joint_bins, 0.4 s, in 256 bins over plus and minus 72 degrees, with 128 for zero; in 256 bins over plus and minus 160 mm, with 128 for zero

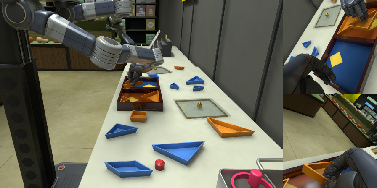R joints 1 66 -85 47 123 -74 -94, 429 118 95, -17 22 -96, -58 77 28, 0, tips 15 40 123, 24 52 125, 7 52 125, -10 42 56, -22 42 51. L joints -2 96 103 104 -71 -100 -138, 372 399 197, -7 5 -100, -82 57 9, 25, tips 15 -27 124, 23 -66 126, 6 -67 125, -10 -40 66, -22 -39 59. Torso joints 629. Base. Camera 482 -941 445, -1 93 -36, 100 1 1

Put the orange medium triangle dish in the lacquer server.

116 128 130 114 129 120 118 0 128 128 128 128 128 128 128 128 128 128 128 128 128 128 128 128 128 128 128 128 128 128 65 128 128 128 128 128 128 128 128 128 128 128 128 128 128 128 128 128 128 128
